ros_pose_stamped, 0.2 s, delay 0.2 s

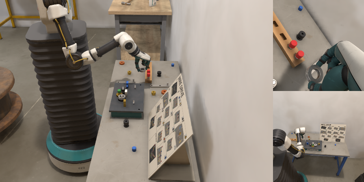R 469 -275 929, 0 1 -100, 97 26 0, 21, tips 15 22 124, 15 71 125, 6 45 63, -10 43 56, -22 42 51. Base. Camera 213 -1601 1696, 13 81 -57, 99 -16 0
pose: {position: {x: 0.4686, y: -0.2749, z: 0.9295}, orientation: {x: -0.608, y: -0.794, z: -0.003, w: 0.001}}
gripper: {position: 0.0213}
thumb: {thumb_x: 0.0152, thumb_y: 0.0217, thumb_z: 0.1243}
index: {index_x: 0.0150, index_y: 0.0708, index_z: 0.1254}
middle: {middle_x: 0.0062, middle_y: 0.0453, middle_z: 0.0628}
ring: {ring_x: -0.0105, ring_y: 0.0425, ring_z: 0.0558}
little: {little_x: -0.0221, little_y: 0.0422, little_z: 0.0509}
base: {forward: 0.0000, left: 0.0000, turn_left: 0.000}

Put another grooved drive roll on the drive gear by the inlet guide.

pose: {position: {x: 0.4683, y: -0.2747, z: 0.9299}, orientation: {x: -0.608, y: -0.794, z: -0.003, w: 0.000}}
gripper: {position: 0.0060}
thumb: {thumb_x: 0.0161, thumb_y: 0.0349, thumb_z: 0.1221}
index: {index_x: 0.0170, index_y: 0.0583, index_z: 0.1230}
middle: {middle_x: 0.0063, middle_y: 0.0446, middle_z: 0.0627}
ring: {ring_x: -0.0107, ring_y: 0.0428, ring_z: 0.0554}
little: {little_x: -0.0217, little_y: 0.0421, little_z: 0.0509}
base: {forward: -0.0126, left: 0.0112, turn_left: -0.217}
